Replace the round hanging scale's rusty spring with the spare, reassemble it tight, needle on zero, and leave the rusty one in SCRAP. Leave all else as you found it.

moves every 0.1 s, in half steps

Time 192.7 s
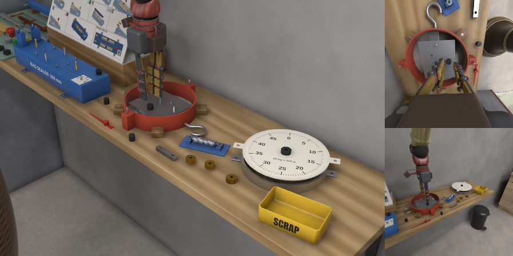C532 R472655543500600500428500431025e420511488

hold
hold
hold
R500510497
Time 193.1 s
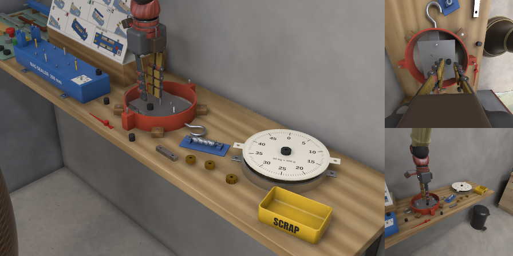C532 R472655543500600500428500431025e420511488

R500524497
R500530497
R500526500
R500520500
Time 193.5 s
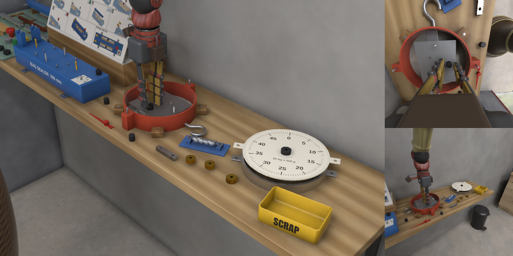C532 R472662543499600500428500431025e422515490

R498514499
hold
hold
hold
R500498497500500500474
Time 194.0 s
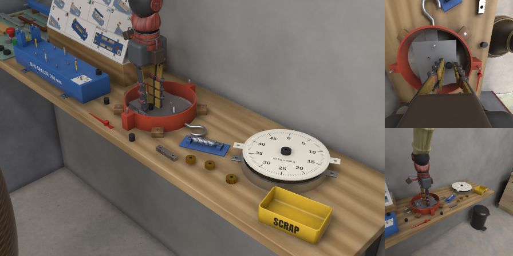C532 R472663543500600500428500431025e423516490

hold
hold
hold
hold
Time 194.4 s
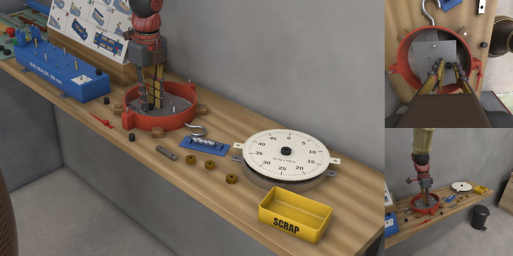C532 R472663543500600500428500431024e423517491

hold
hold
hold
hold
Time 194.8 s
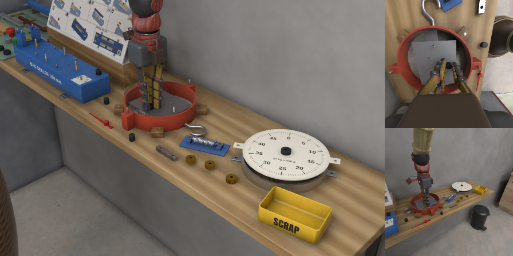C532 R472663543500600500428500431016e423516491

hold
hold
hold
R498480499
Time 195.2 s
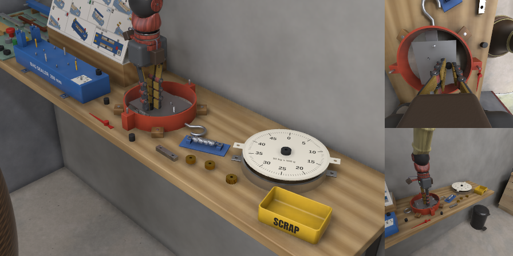C532 R472663543500600500428500431016e423516491

R498464499
R500448500
R500446497
R505450496
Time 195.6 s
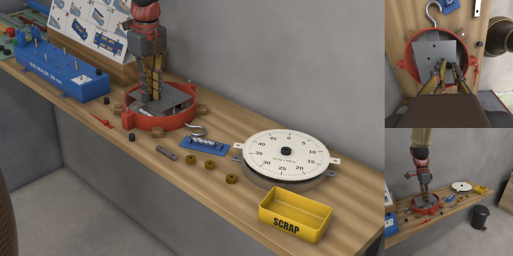C532 R472655543500600500428500431016e420511488

R515460493
R539472486
R568480477
R591488468
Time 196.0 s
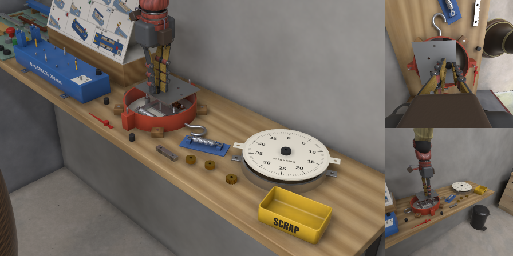C532 R479649540499600500428499431016e423510485

R602492462
R608496461
R607496462
R606498464
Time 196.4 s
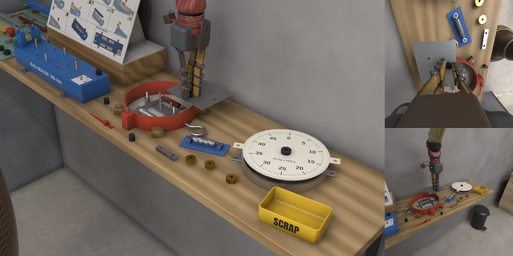C532 R501649533498600500428499431016e434516482

R604500463
R597518466
R585540469
R559562478
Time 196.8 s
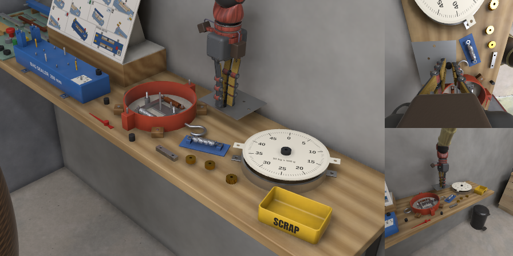C532 R522653526498600500428499431016e446528479

R536570486
R513562495
R500546500
R494530501
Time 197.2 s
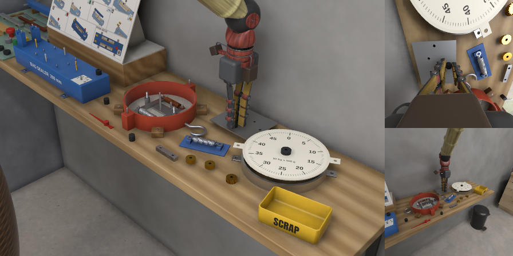C532 R527667524499600500428499431016e452538480

R496518499
R497506500
hold
R497500500
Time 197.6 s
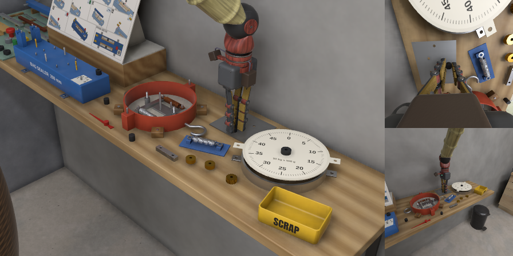C532 R527669524500600500428500431016e452540480

hold
R497496500
hold
hold
hold
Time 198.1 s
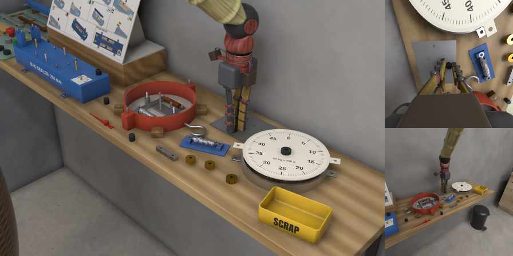C532 R527669524500600500428500431016e452540480

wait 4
R497494498500500500510
R497496498
hold
R497496500
hold
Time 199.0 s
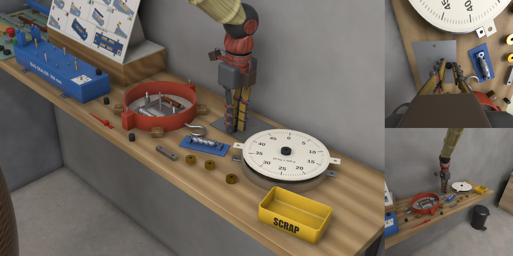C532 R527669524500600500428500431022e452540480

hold
hold
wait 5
R496478499
R493458500
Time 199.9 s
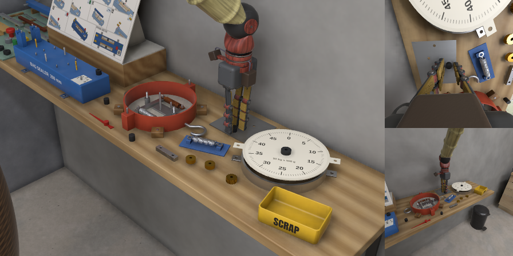C532 R527669524499600500428499431026e452539480

R487428508
R471416517500500500497
R449420538500500500497
R427442556
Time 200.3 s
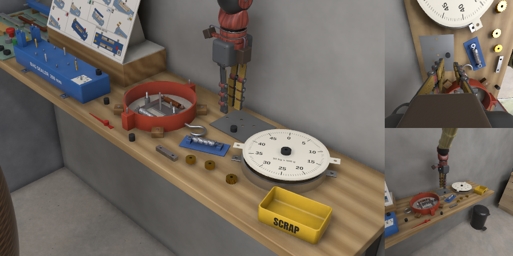C532 R522654528500600501428500431026e446528480

R411470567499500502497
R408488572
R406498571500500500500
R409496571
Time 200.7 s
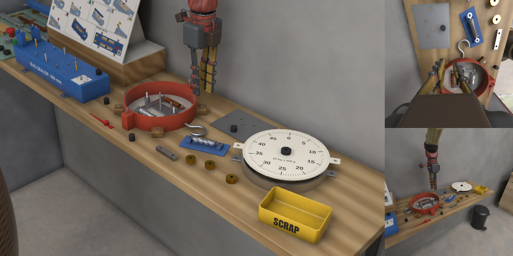C532 R504650542500600500428500431023e436522487

R414496564
R423500554
R442506540
R461512529
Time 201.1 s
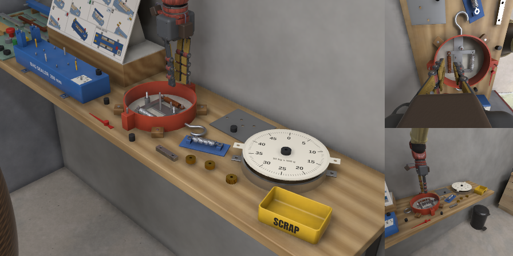C532 R489651554501600500428500431023e428520493

R480524515
R493536503
R500536497
R500526497
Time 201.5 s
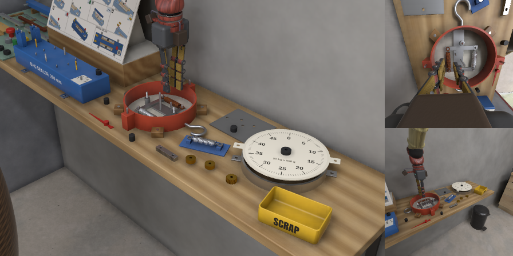C532 R486658557500600500428500431023e428524496

R500512497
hold
hold
hold
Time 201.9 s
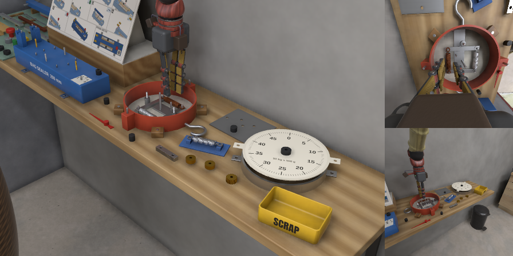C532 R486660557500600500428500431023e429525496

hold
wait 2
R501498498
hold
hold
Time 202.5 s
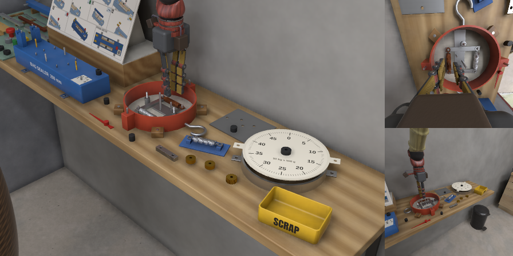C532 R486660557500600500428500431023e429525496

R500496497
hold
R500502497
R498516499
R498526499
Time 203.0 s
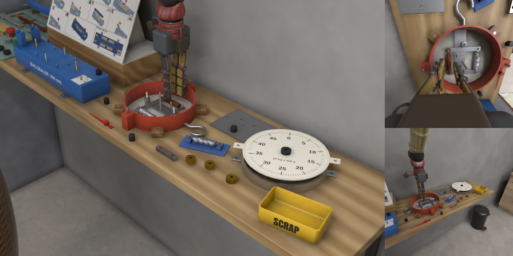C532 R486662557500600500428500431023e429526497

R498530499
R498526496
R498520496
R500508497
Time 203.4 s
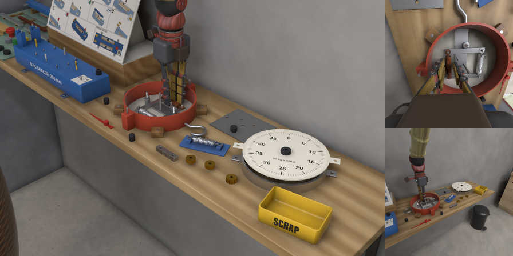C532 R486668556500600500428500431023e431530498

hold
R498498499
R498498499500500500487
hold
hold
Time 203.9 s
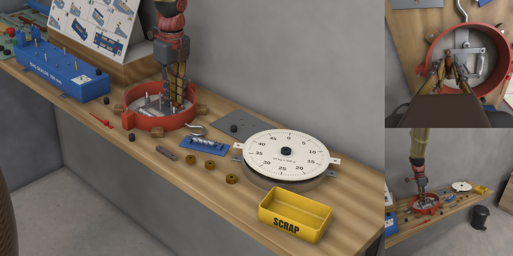C532 R486668556500600500428500431022e431531498

hold
hold
hold
hold
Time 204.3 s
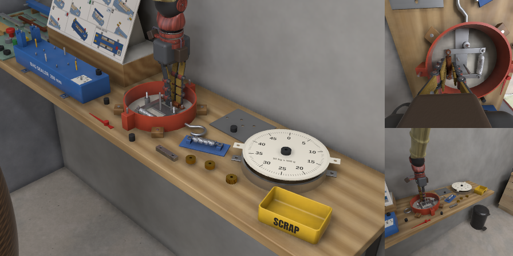C532 R486668556500600500428500431015e431531498

hold
R500478497
R500460497
R498438499
R499428494
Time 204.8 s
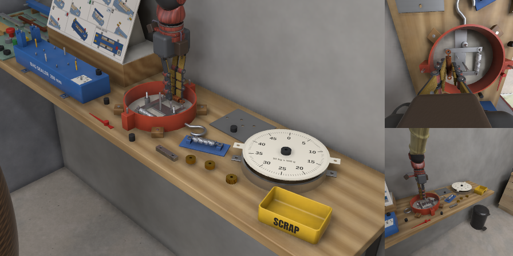C532 R486662556500600500428500431015e429526497

R512428476
R525438454
R540460425499498502500
R551476409499494502500
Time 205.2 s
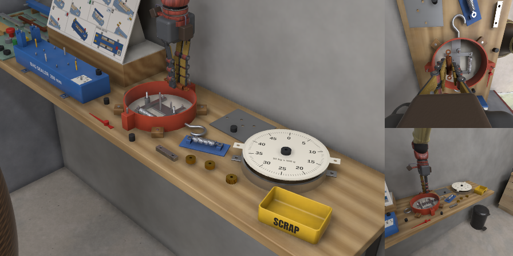C532 R491650548500600500428500430015e429518490

R557490398500494500500
R558494396500494500500
R555496397498494499500
R555496397498494499500
